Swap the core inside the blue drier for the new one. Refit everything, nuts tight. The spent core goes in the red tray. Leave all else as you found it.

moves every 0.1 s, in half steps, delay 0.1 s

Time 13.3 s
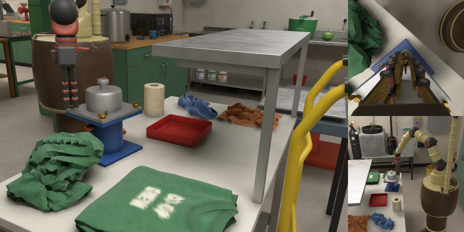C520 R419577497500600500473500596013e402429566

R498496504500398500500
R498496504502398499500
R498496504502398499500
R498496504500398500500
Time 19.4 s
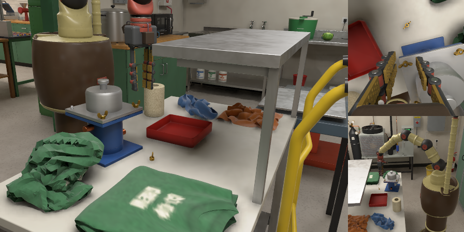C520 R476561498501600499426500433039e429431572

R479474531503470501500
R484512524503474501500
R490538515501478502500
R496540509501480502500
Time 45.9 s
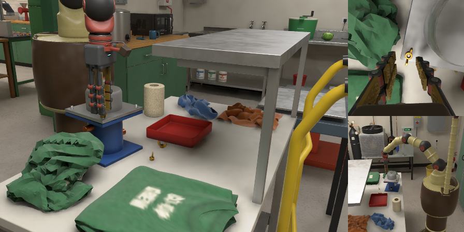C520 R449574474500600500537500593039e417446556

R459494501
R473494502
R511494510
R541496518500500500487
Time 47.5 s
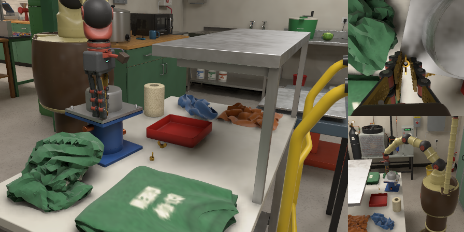C520 R448577475500600500537500593014e417446556

R499496503500460500500
R499496503500424500500
R499496503500406500500
R499496503500402500500
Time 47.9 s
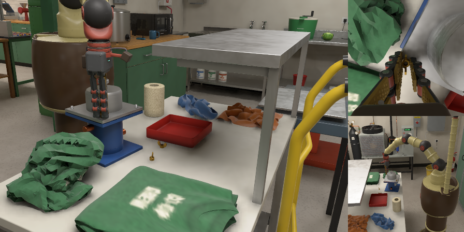C520 R448577475500600500502500600014e417446556

R499496503500400500500
R499496503502402499500
R499496503502402499500
R499496505502402499500
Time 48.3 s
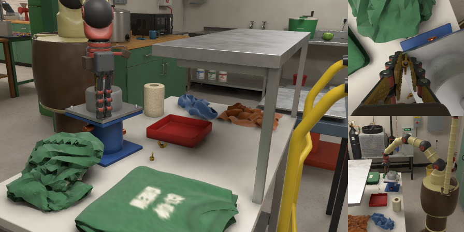C520 R448577475500600500443500582014e417446556

R499496505499402498500
R499496505500402500500
R499496505500400500500
R499496503503408501500
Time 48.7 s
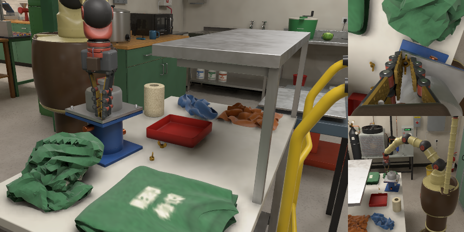C520 R449577475500600499401500517014e417446556

R498490504502442499500
R498486504500478500500
hold
hold
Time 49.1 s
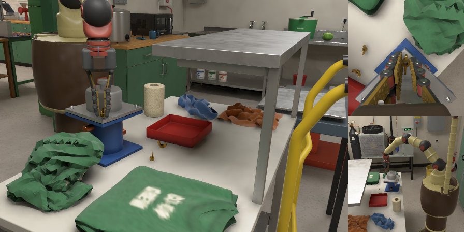C520 R449576475500600500402500482014e416445556

R499496505500500500500
hold
R500494504
R506480503500506500500
R517466502500512500500
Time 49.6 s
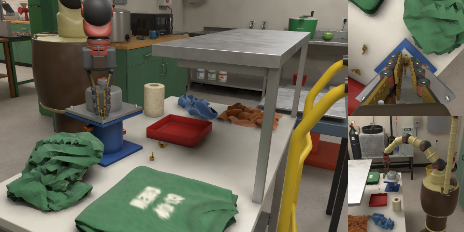C520 R448575475500600500402500481014e417445556

R543472498500522500500
R568498497500532500500
R583540495500542500500
R578572494500546500500
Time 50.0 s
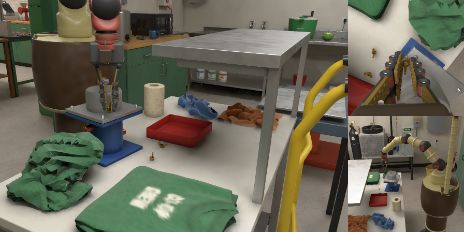C520 R457572475500600500400500497014e421446556

R561596497498550501500
R543604498497550499500
R527610503496550498500
R517608502496548498500
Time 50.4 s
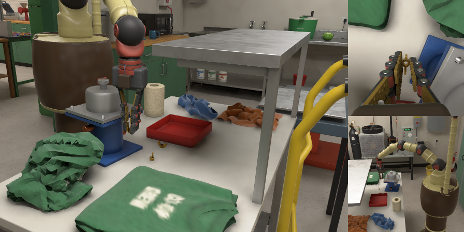C520 R470591473499600501405498531014e430465552

R508594502496542498500
R504576502497532499500
R501554502497518499500
R499538503499508498514
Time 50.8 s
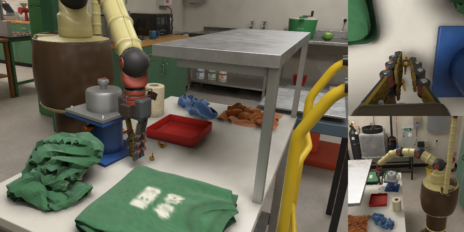C520 R473611473499600501418499558014e432481550

R498518504
R498506504
hold
hold
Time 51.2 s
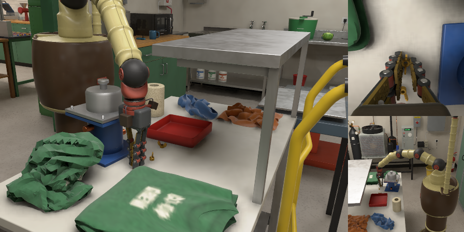C520 R473617473500600501421500561014e432486549

hold
hold
hold
hold
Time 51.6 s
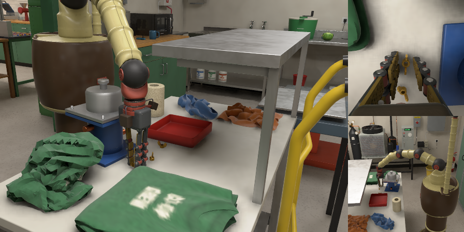C520 R473617473500600500420500561028e432487549

R499466503498498501500
R500436504500492500510
R501398506500476500500
R499384514500458500500
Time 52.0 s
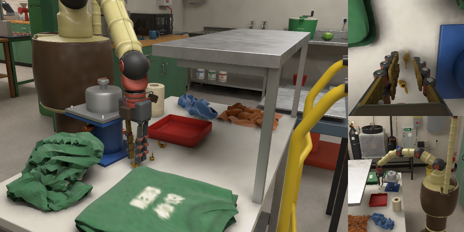C520 R473612473500600500419500559028e432481550

R504372519500448500500
R504374530501444502500
R506378541503444501500
R505380553503444501500
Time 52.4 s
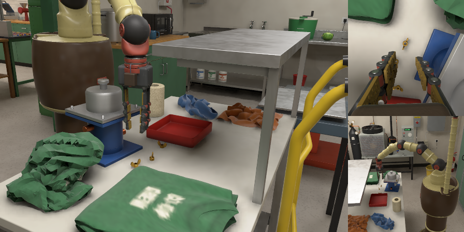C520 R474585477500600499403501523038e431460555

R502388566503442501500
R497396581501442502500
R486412594501444502500
R475430603503444501500
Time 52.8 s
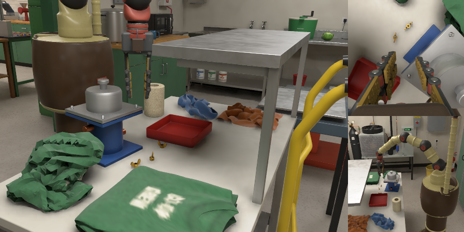C520 R474565489501600499401500488038e428438566

R457456609503442501500
R440474607503442501500
R422496600504444502500
R410510588504444502500
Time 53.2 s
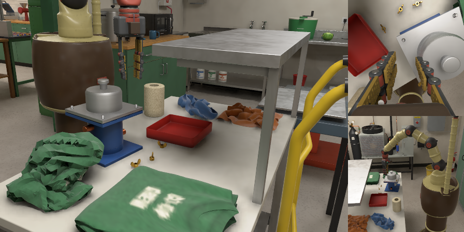C520 R464555513501600499416500445038e421420581

R408522568503448501500
R414522551501454502500
R430518532501464502500
R451514520501476502500
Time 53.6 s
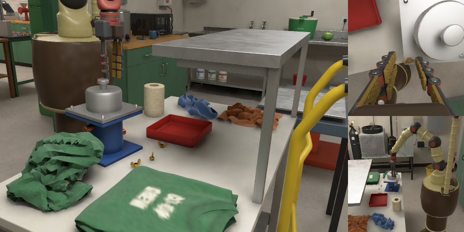C520 R446559525501600499441500419038e413413588

R476506510501488502500
R490500506
hold
hold
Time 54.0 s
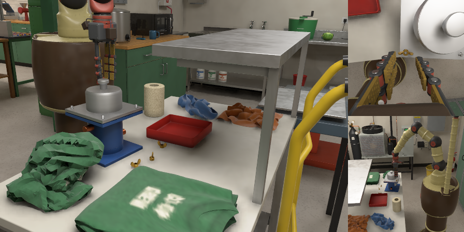C520 R441561526500600500448500415038e410412589

R514512512500490500500
R528528520500480500500
R537546527500474500500
R539550526500472500500
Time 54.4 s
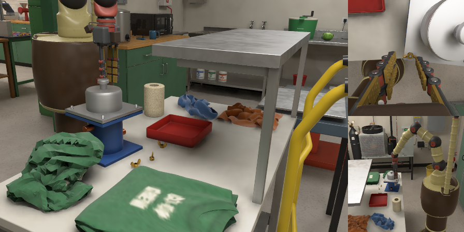C520 R445565529500600500456500410038e412414588

R525546518500480500500
R508536514
R488518528499498498500
R475504547
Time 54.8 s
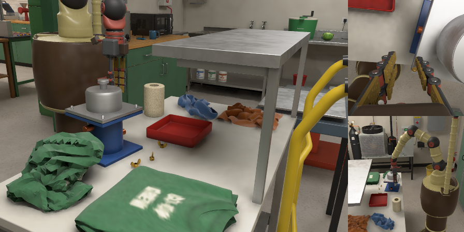C520 R449575532499600500466500406038e418419585

R467490531
R463486503
R462474476
R467468464
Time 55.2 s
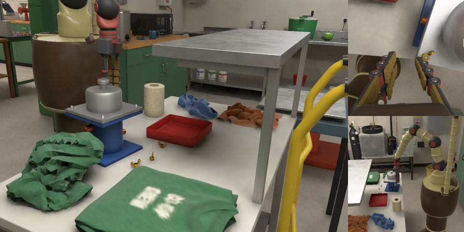C520 R443574537500600500467500406038e414417587

R480492463
R500524472
R531528482
R556510488
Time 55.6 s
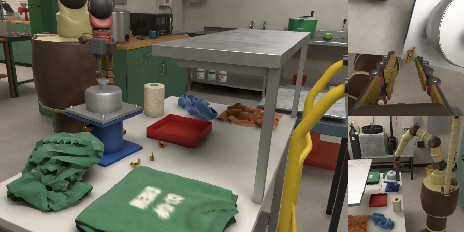C520 R439573530500600500466500406038e412418584

R552496509
R529494534
R501494553
R479494559
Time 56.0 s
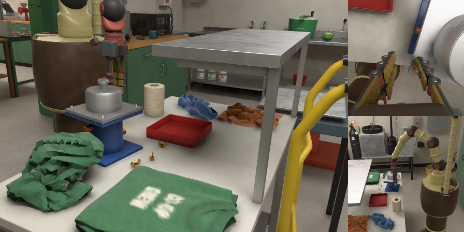C520 R449575531500600500467500406038e418420584

R466492536
R462488502
R462476476
R466468462
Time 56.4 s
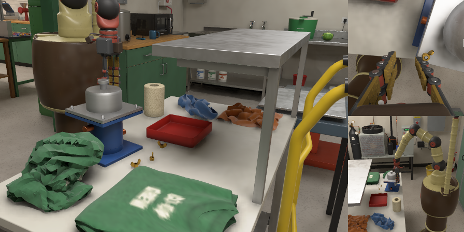C520 R443574537500600499467500406038e414417587

R481492465
R500524472
R531528482
R556508488
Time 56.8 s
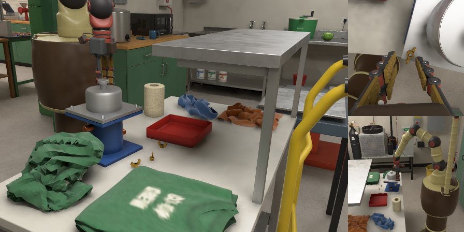C520 R440574529500600501466501406038e412418584

R552496509
R529496534
R501496553
R479494559
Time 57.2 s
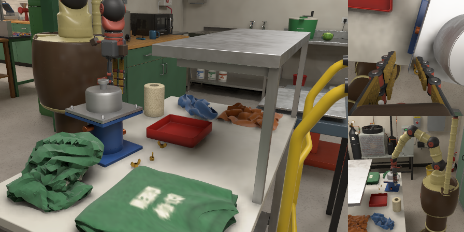C520 R449575531499600500466500406038e418420584

R466492536
R463488503
R462474476
R466468462
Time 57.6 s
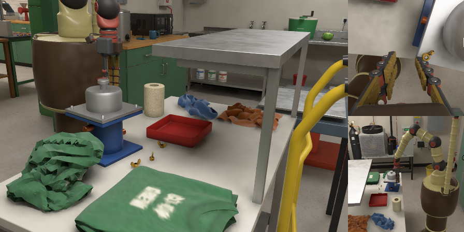C520 R443573536500600500467500406037e414417588

R480494463
R500526472
R531528482
R556508488
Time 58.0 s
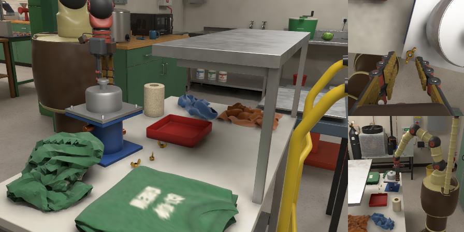C520 R440574529500600501466501406038e412418584

R552494509
R531494533
R501494553
R479494559
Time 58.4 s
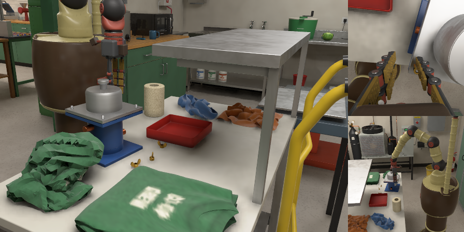C520 R449575531499600500466500406038e418420584

R466494536
R463488503
R462476476
R466468462
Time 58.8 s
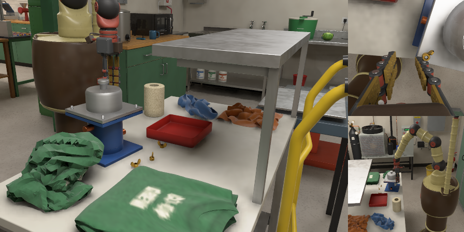C520 R443574537500600500467500406038e414417588

R481494465
R496524474
R502528487
hold
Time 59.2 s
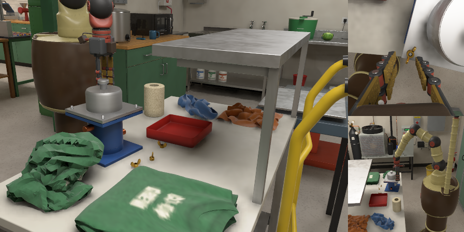C520 R439574529500600500466500406038e412418584

hold
R499494505
hold
hold
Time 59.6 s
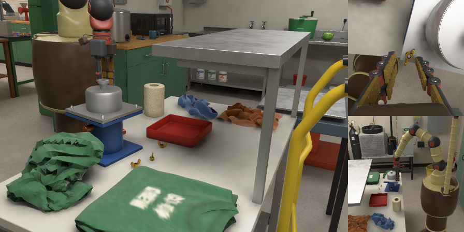C520 R439574529500600500466500406038e412419583

hold
R503498501
hold
hold
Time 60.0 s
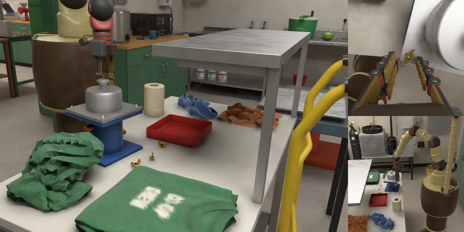C520 R440575529500600500466500406038e413419583

hold
R526496496
R553496495
R553496508
